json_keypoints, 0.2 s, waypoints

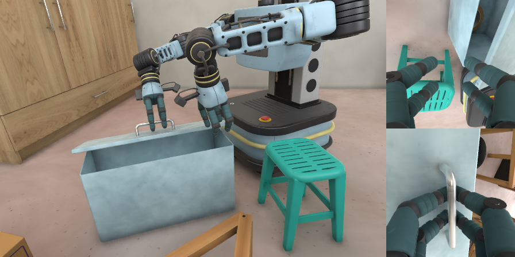R 577 162 346, 11 59 -80, 16 79 60, 0, tips 19 -2 128, 19 5 130, -19 4 131, -19 -5 131. L 452 310 368, -22 -17 -96, -7 -98 19, 31, tips 19 24 131, 19 -24 131, -19 -24 131, -19 24 131. Camera 747 868 640, -34 -85 -40, -91 41 -8
{"right": {"points": [563.2, 91.1, 442.0, 575.2, 153.7, 339.8, 578.4, 169.4, 351.8], "thumb": [18.6, -2.1, 128.3], "index": [18.6, 4.8, 130.0], "middle": [-18.6, 4.5, 130.9], "ring": [-18.6, -5.1, 131.0]}, "left": {"points": [478.9, 329.7, 483.6, 450.4, 284.7, 373.1, 454.0, 334.9, 363.6], "thumb": [18.7, 23.9, 131.1], "index": [18.6, -23.5, 130.8], "middle": [-18.6, -24.1, 131.2], "ring": [-18.6, 23.8, 130.9]}}

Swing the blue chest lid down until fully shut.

{"right": {"points": [563.7, 112.0, 416.7, 578.8, 168.8, 311.6, 582.5, 185.0, 322.8], "thumb": [18.6, 20.3, 112.3], "index": [18.6, -31.7, 98.4], "middle": [-18.6, -34.6, 96.9], "ring": [-18.6, 34.0, 97.0]}, "left": {"points": [478.7, 329.7, 483.9, 450.2, 284.7, 373.3, 453.8, 334.9, 363.8], "thumb": [18.7, 23.8, 131.2], "index": [18.6, -24.4, 130.7], "middle": [-18.6, -24.0, 131.3], "ring": [-18.6, 24.5, 130.6]}}
